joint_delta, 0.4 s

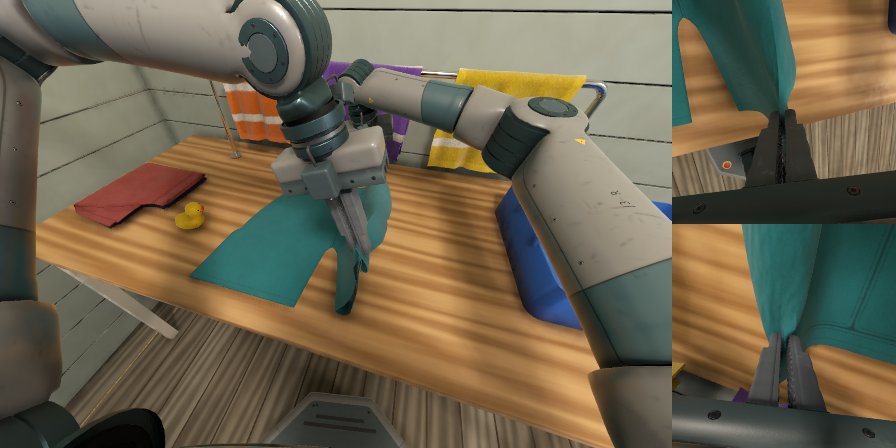R joints 98 7 -91 66 -101 101 -116, 750 -61 118, 19 -28 -94, 15 95 -26, 8. L joints 120 28 -89 130 120 -65 92, 366 -10 219, -6 -33 -94, -15 -93 34, 4. Torso joints 564. Base. Head 5 45. Camera 137 9 491, 70 6 -71, 9 -100 0

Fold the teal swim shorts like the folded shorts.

R501497499499498500501499 L500509503502503497496502 B500500500
